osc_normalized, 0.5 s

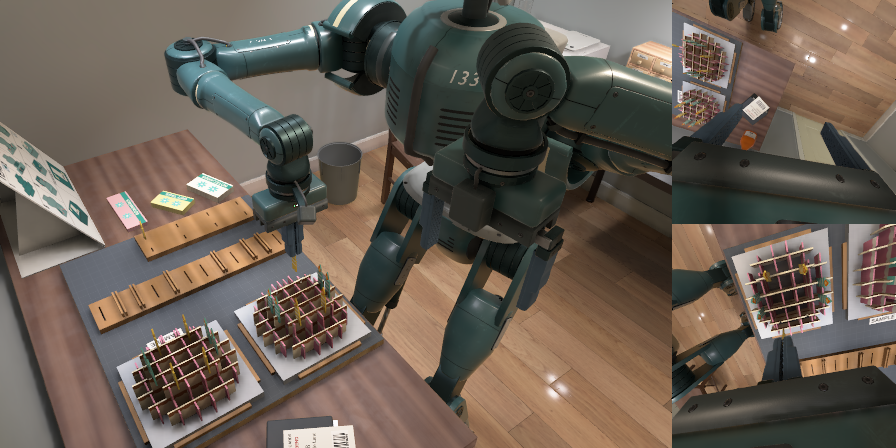R 362 -64 157, 0 0 -100, 99 -16 0, 2. L 395 284 382, 0 0 -100, 0 100 0, 110. Base. Camera 778 477 771, -53 -56 -64, -73 69 0

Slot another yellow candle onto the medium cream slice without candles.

[-0.011, 0.074, -0.041, 0.000, 0.000, 0.000, 1.00, 0.000, 0.000, 0.000, 0.000, 0.000, 0.000, -1.00, 0.000, 0.000, 0.000]
